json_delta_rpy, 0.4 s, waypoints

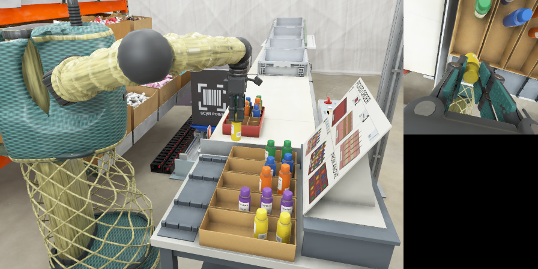R 645 -184 218, -1 0 -100, -27 -96 0, 24. Base. Camera 522 -1269 631, -1 91 -41, 100 0 -2

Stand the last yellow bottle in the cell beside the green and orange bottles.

{"arm": {"position": {"x": 13.3, "y": 148.8, "z": -11.6}, "rotation": {"roll": 0.4, "pitch": -0.2, "yaw": 0.0}, "grip": 0.00}}
